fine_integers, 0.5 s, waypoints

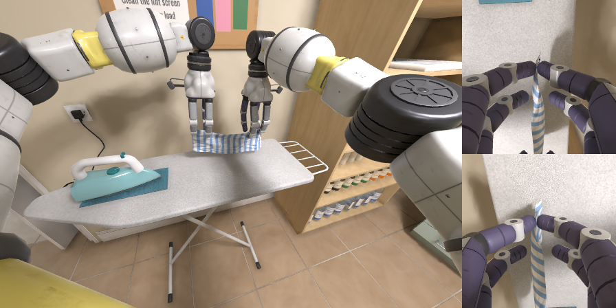R 843 86 1019, 0 0 -100, -88 -47 0, 0, tips 29 -16 234, 29 8 234, -29 36 234, -29 -36 234. L 726 309 1049, -5 9 -99, 88 47 0, 0, tips 29 8 232, 29 -16 231, -29 -31 235, -29 31 234. Camera 159 22 1354, 79 20 -58, 25 -97 0
84321,8577,101892,26922,-16156,-28,0,2942,-1607,23371,2948,798,23420,-2948,3592,23420,-2948,-3565,23436,72606,30903,104881,-15701,-26171,-799,0,2945,845,23172,2948,-1615,23064,-2948,-3078,23464,-2948,3086,23441

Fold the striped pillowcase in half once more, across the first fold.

84312,8571,101865,26921,-16155,-38,0,2926,597,22349,2948,-2553,21591,-2948,3629,23430,-2948,-3536,23430,72475,31264,105325,-15612,-26032,-909,0,2946,-850,22333,2948,773,22031,-2948,-3060,23435,-2948,3070,23397
